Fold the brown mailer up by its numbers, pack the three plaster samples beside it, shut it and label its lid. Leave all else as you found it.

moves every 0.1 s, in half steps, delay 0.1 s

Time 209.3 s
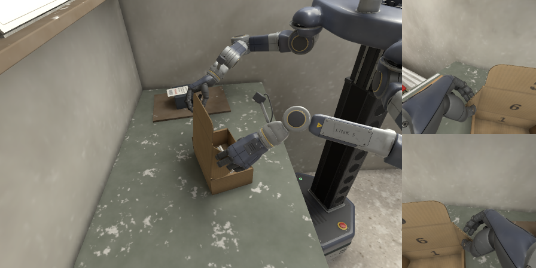C540 R484633446488576437401493511013t515532624i524560626m506561625r490540566l479539560e540613550 L506634380452576543572507569011t515467625i524440626m506440626r490459566l479461559e617604335

Rt500504500i500494500m500495500 Lt500494500i500507500m500506500
Rt500504500i500494500m500495500 Li500502500m500506500
Rt500504500i500494500m500495500 Lt501491497i499505498m500503498
Rt500501500i500498499m500499500 Lt503476489i497513494m499509494r500500498l500500498
Rt502516494i498491496m499494496r500500499l500500499 Lt505464480i495521490m498514490r500500497l501500497
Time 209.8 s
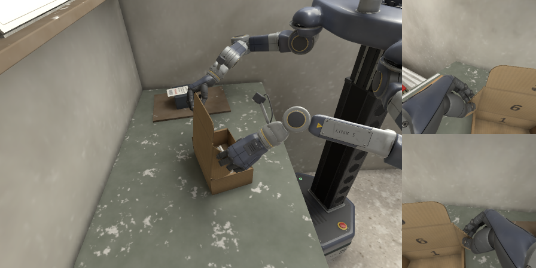C540 R484633446488576437401493511002t515536625i524553627m506553625r490540566l479539560e540613550 L506634380452576543572507569000t515461625i524444626m506447625r490459566l479461559e617604335

Rt504531485i496485492m499488492r500500497l500500497 Lt505462478i494523489m498516490
Rt506538478i494480490m499484490 Lm498518489r500500497l501499497
R506498498t505536479i494480489m498486491r500500497l501500497 L502498506500500500500r500500497
R510498492500506500500t505537479i493479490m498484491r500500497 L504498512500494500500l500500498
R516500488500514500500l501501498 L504500518500488500500r499500497l500500498
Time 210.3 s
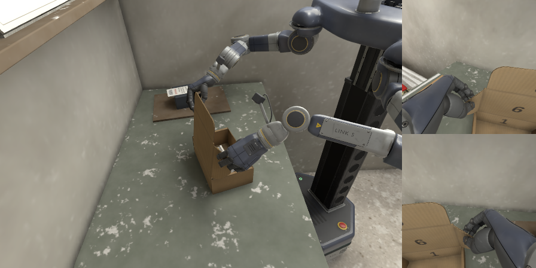C540 R484633447487577437401493512000t515540623i524552625m506551623r490540562l479539556e540613550 L506634380451577542571507570000t515459624i524446625m505448624r491459561l479460555e617604335

R522502482500520500500r500500497l500500498 L504500524502484500500
R524502478500524500500 L504502530502482500500m499517490r500499497l500499498
R524504474498524500500i495477488r500501497l500500498 L502502532500482500500
R526504472498522500500e471500448 L502502536500484500500e456502517
R526504468500520500500 L502502538502484502500m498516490r499499499l500499499e454500519
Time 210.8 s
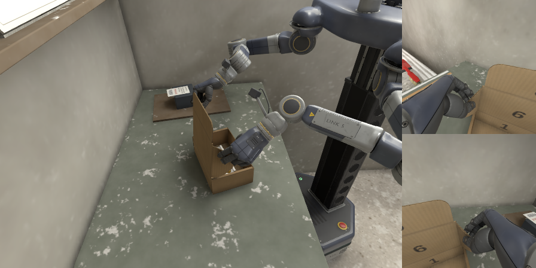C540 R487633444472576441406492534000t516539624i523554626m505550624r490541558l479540553e536615542 L507634383444577532557507582000t517459624i524444626m506449624r490459557l479459552e610606337

R526506466500520498500i495476488m500486491r499501498l500501499 L500502540502484502500
R524506466500518498500 L498504540502486500500
R524506464498512498500 L498504540502490500500t503462478r500499499
R522506462498508498500r500502499l500501499 L498506540502496500500
R520506464498504498500 L498506538504500498500
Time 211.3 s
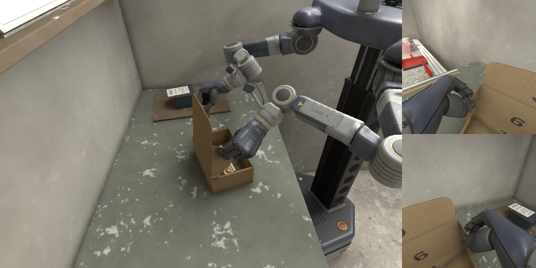C540 R490634442459576450417492555000t520541624i524558627m505550624r490542556l478541552e530615529 L507634386438576519539509592000t519458624i524441627m507448625r490458556l478458551e599606341

R518506466 L498506534504504498500
hold
hold
hold
R520506470 L500506536
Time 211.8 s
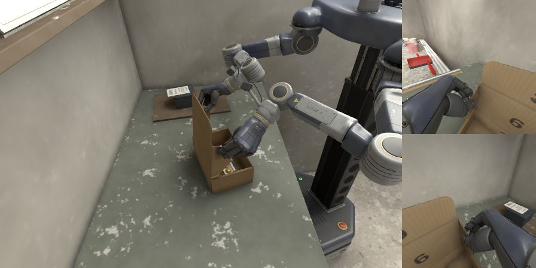C540 R490634441456576453420491560000t522541623i524559627m505550624r490543556l478542551e528615524 L507634387437576516534509593000t521457624i524440627m507447625r490457556l478458551e596606344

R524508468498486498500 L503508546504512502500
R530512466496484502500 L507512550504512504500e490506506
R536516466494484506500 L513518550502514506500
R542522470494484508500e504514498 L519524548502516510500
R546530475492484512500e506516504 L525530548502516514500
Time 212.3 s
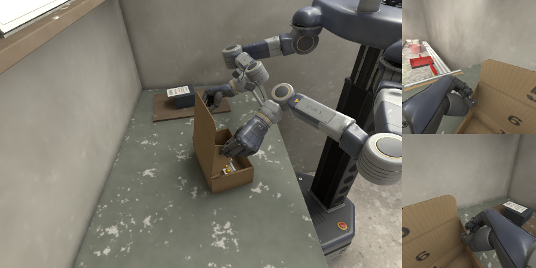C540 R493635440451573453422487561000t524544623i525563628m505550624r490543556l478542551e529616523 L509635390433573512532513594000t524454623i524436628m507446625r490457556l478458551e594607345

R548538481490484516500 L530538544500516518500
R548544483490482516500 L532544542498518520500
R536534480494482510500 L518532538502518512500
L504518532
hold
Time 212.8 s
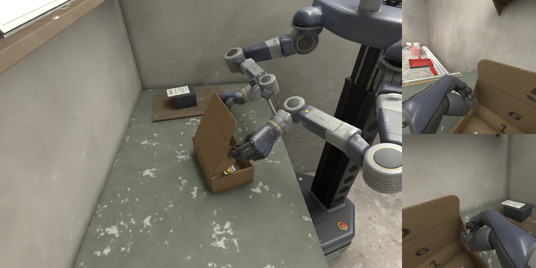C540 R501641442441562449424477561000t525545622i525564629m505550624r490543556l478542551e531621525 L516642392423563509530522593000t525453622i524434628m507446625r490457556l478458551e598615344

hold
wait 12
R512512476498484496500 L498512530504518498500
R522530482498480504500 L508528528500520506500
R530548490496478514500e520528532 L522548526496524516500
R532558494496476518500e532542538 L524556524494524518500e556548489
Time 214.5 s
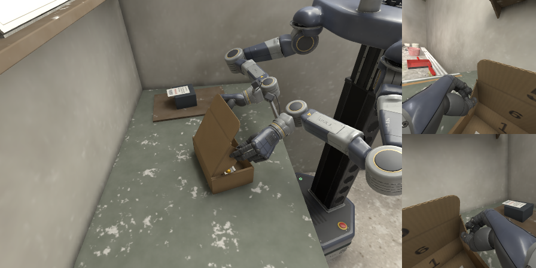C540 R502644443439559447424474559000t525545622i525564629m505550624r490543556l478542551e532622526 L518644392420559510531526591000t525453622i524434628m507446625r490457556l478458551e599616344

R526558494496476518500e536544540 L520558520496524516500e564558495
R520554492498478514500e536540536 L514552518496522514500e560552499
R516548492498482512500e534534530 L508546516496520512500e550540501
R512540490500484508500e528524522 L504538516498516508500e538528504
R508532488500486504500e518514516 L502530516498516504500e526518502
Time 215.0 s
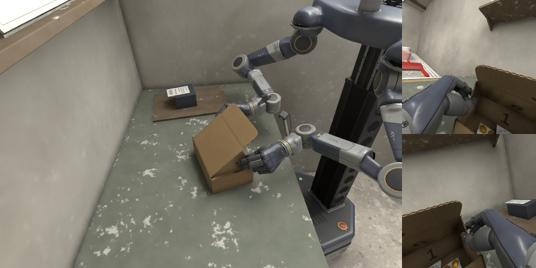C540 R506654446433545441426461554000t525544622i526564628m505551624r490543556l478542551e541634534 L523655392412545513532539586000t525454622i525435628m507446625r490457556l478458551e614631344

R506522486e508504510 L498520516500514500500e516506498
R506514486502488496500e502498506
L498508518
hold
Rt498525487i494474491m500488493 Lt498475486i495525491m498514492
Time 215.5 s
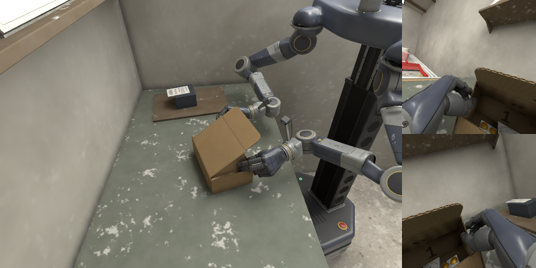C540 R506657446432542440426459553000t525544622i526564628m505551624r490543556l478542551e544637536 L523657392410543513532541585000t525454622i525435628m507446625r490457556l478458551e617635345

Rt498509497i498491498m500496498 Lt498491496i499509498m499505498
Rt500499500i500501500m500501500 Lt500501500i500499500m500499500
Rt499498500i499502500m501504501 Lt499502500i501498500m500497500
Rt499497499i499502499m500505500 Lt499503500i500499499m500495500
Rt499496500i499501499m500505501 Lt499504500i500499499m500495500
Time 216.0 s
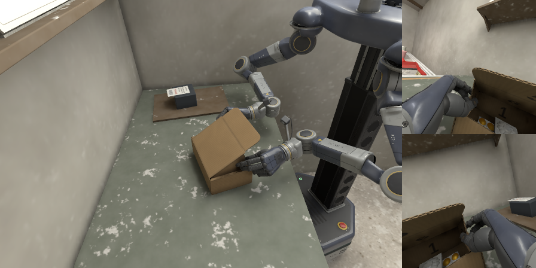C540 R507657444435544438424460551004t526542623i526570629m505552624r490543556l478542551e544637536 L523658394412544516535540585005t527457623i524429629m507445625r490457556l478458551e617634345

Rt494485501i498505497m500513501r500498504l500499504 Lt493515501i499498497m500489500r500500503l500501501
Rt492486502m501513501l500499503 Lt491517502i499500497m500489501r500501504l501502505
Rt493490502i498498496r500498507l501498506 Lt492512501i499504496m500492500r500502507l500501504
Rt495496501i499494497r500500504 Lt495505500i500507497r500501504l500501503
R506500502t497498500i499492497m501502500r500500504l500500503 L506500502t497503500m500498500r500499503l500500502
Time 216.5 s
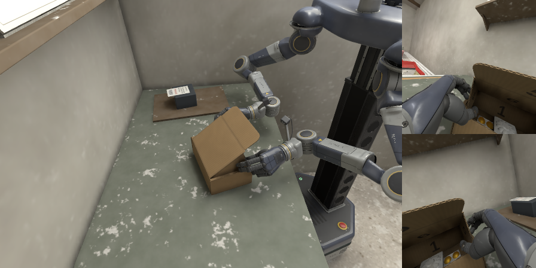C540 R507658444436545437423460550029t518527624i523575625m506567625r490541562l478539556e544636537 L523658394412545518537539584029t518473624i523426625m507432625r490459562l478460555e617633344

R524496514i500492498l500500502e522516518 L528494504i500507499r500500502e532514502
R546488525502498500500t499498500i500493499m500502500r500500502e542528532 L552486501t499499500i500499500m500501500r500501503l501501503e570526503
R558474531512496504500i500495500e528508534 L560478473t499493499i500499501m499504499r500501501l501501502e604512495
R556460531522492508500i500497501r500499501 L553472441496504500500i500498501r500500499l501500500e620484489
R548450523528490510500i501501502r500499501 L533474432488510494500i500500501r500500497l500499498e604456479
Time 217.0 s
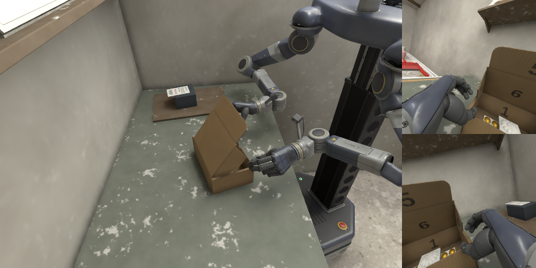C540 R517654449437547438422456545028t515525624i523566623m506569625r490541565l478539559e549639542 L533655391412545518537540584025t515471624i524428624m506433625r490459565l479461559e631636344

R544444513530488512500i501503502 L513480442480518488500t500506501i500503501m500497501r500500502l500500501e574440477
R536434500530486512500 L500484458476522486500r500500502e552442481
R530426484530486512500 L496486468474522486500t500503501m501500501e528440482
R526416468530486512500 L494488474474522486500t500497500m500502500
R522412458530484512500e457486434 L492490476474522486500t501488498i500504499m500506498r500500499l500500499
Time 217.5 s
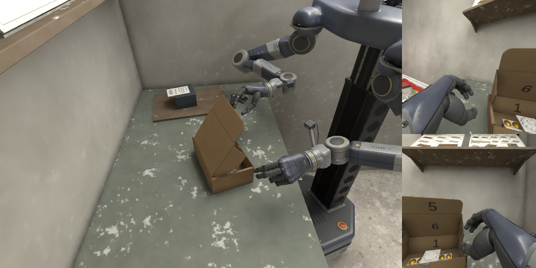C540 R527637450439558446424439520030t515524624i524569625m506569625r490540566l478539559e543631541 L535650378422558522556550566027t515474624i524431626m506432626r490459565l479461559e650622339

R519410454530484512500e451478423 L490490476474522486500t500497499i500503499m500502499r500501500l501500500
R517410454530484512500e453466413 L490490478476522486500t500503500i500502500m500499500
R513414450528486512500e453456409 L488490480476522486500r500500501l500500501
R505420444526488512500e461446408 L488490480474522488500
R489440436522494510500e471448420 L488490480474522488500t500502501
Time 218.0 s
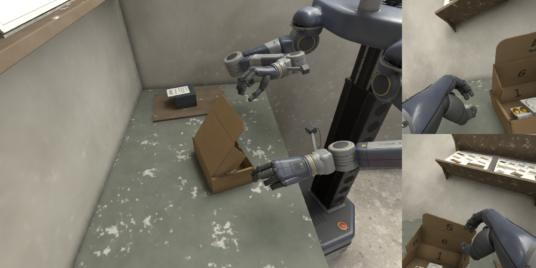C540 R531616438440565453429430493030t515524624i524569625m506569625r490540566l478539559e530624519 L533649372434572522573554543022t515471624i524434625m506434625r490460566l479461559e647599333

R471462432518500508500e483456436 L488490482474524488500
R461476432516502506500e491466448 L484492484474524488500
R461482440512504506500e494472458 L480492486476524490500
R476490466506504504500 L476494488476526492500
L474494488476528494500
